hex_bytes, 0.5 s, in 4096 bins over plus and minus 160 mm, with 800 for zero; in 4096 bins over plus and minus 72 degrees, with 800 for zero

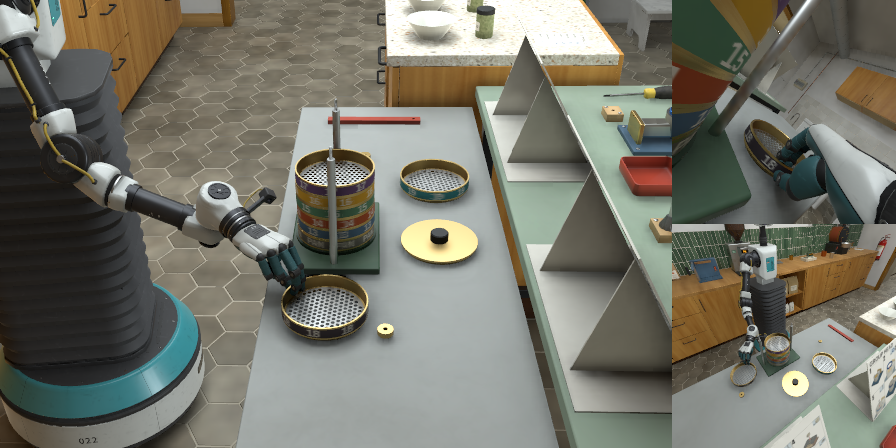R -96 855 1133, 40 82 -40, 58 -57 -59, 0, tips 15 38 124, 24 53 125, 6 54 125, -10 40 62, -21 39 56. Base. Camera 878, -1 54 84, 100 2 0

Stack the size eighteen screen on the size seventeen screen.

8008C06FD800800800FFF80080080080080080080080080080280C7E07F97F47F7800800800
